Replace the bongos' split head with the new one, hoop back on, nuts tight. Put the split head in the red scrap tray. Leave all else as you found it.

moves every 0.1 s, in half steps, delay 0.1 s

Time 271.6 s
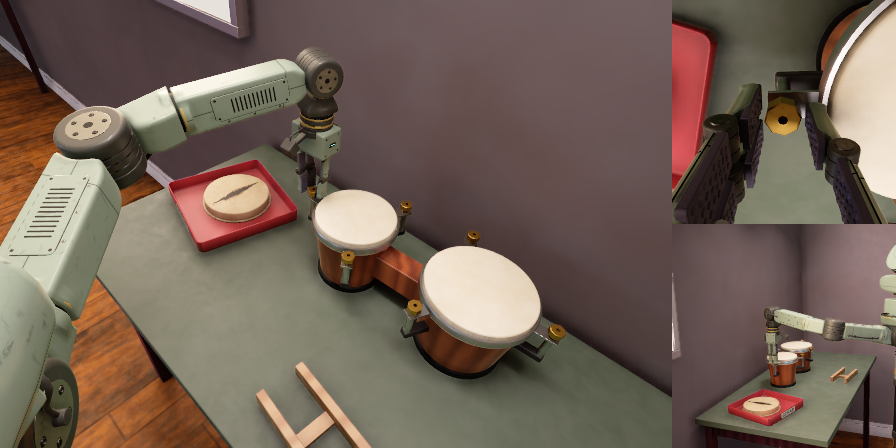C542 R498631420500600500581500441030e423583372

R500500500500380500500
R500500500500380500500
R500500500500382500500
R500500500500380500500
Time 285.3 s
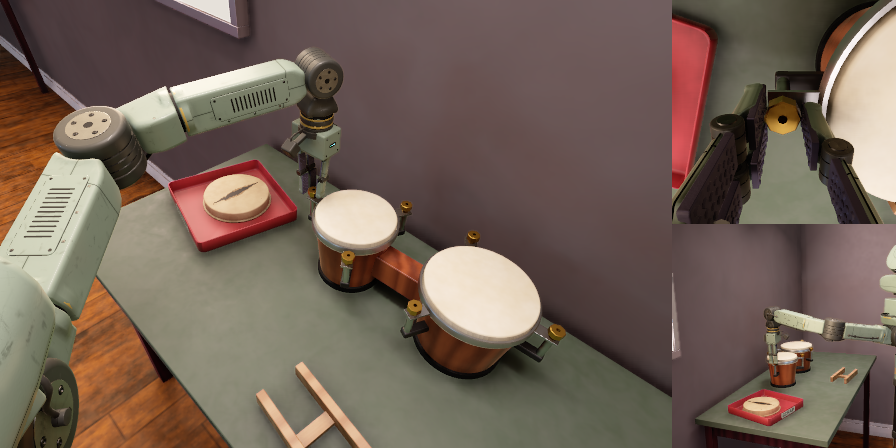C542 R498631420500600500577500437023e423583372

hold
hold
R500496500
R500478500
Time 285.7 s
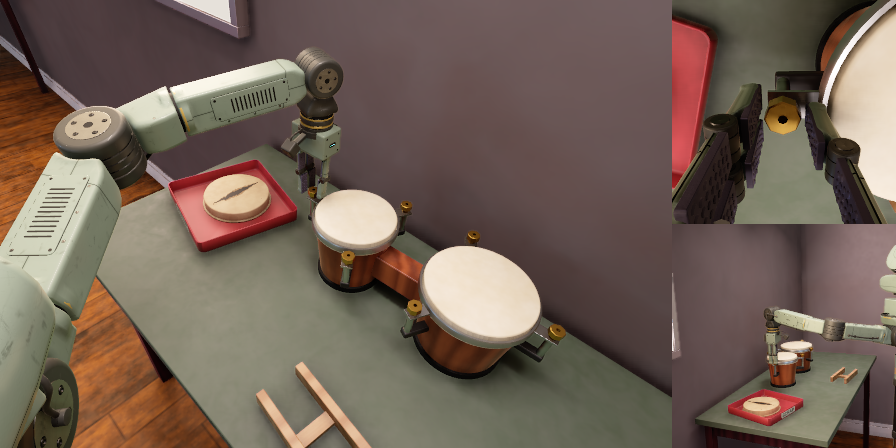C542 R498631420500600500577500436029e423583372

R498456499501500498540
R494436494501500498540
R486428488502500497540
R471436467504500493540
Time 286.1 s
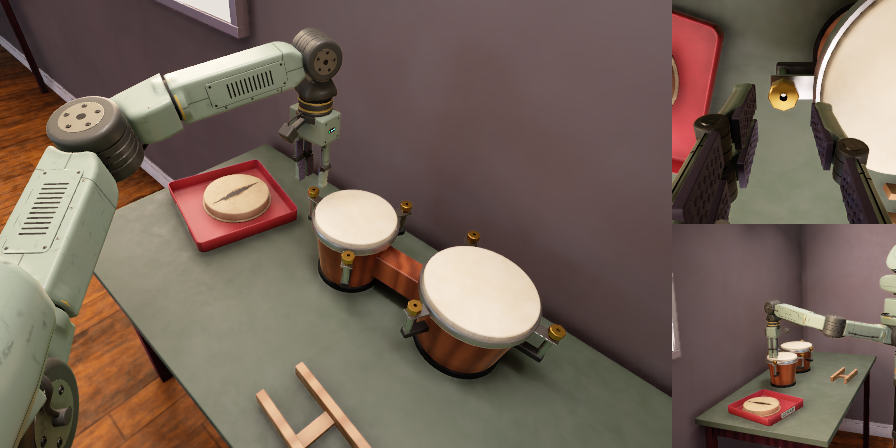C542 R497621419501600500577500436041e423579371

R450448446506500490540
R435456433508500486536
R434460430509500484500
R444468440507500488500
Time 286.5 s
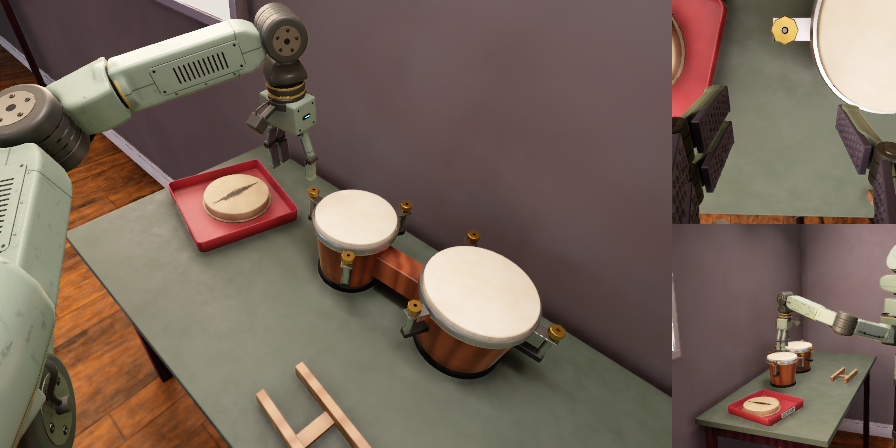C542 R487610408509599506577497436076e406574367

R460476457505500491500
R479488476
hold
hold
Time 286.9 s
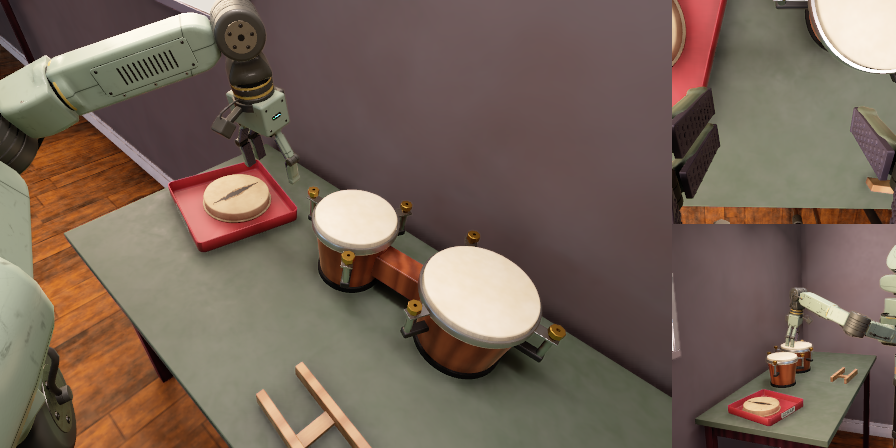C542 R479606400515598510577495436090e391574361

hold
hold
hold
hold
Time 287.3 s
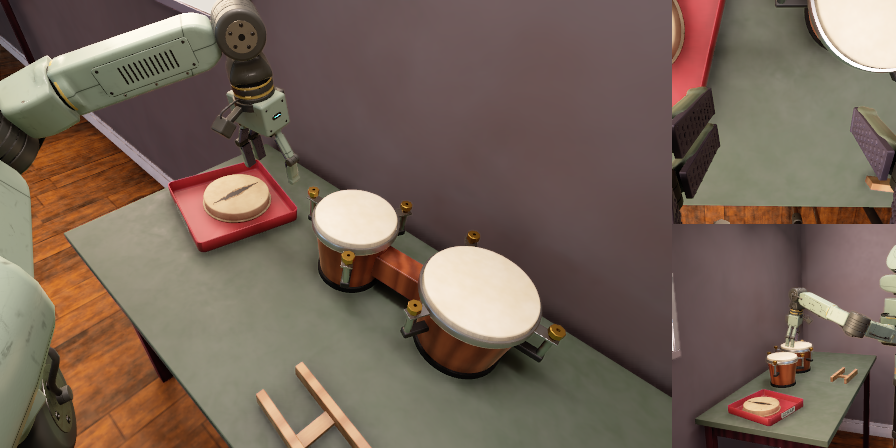C542 R479606400514599509577495436090e392574361

hold
hold
hold
hold
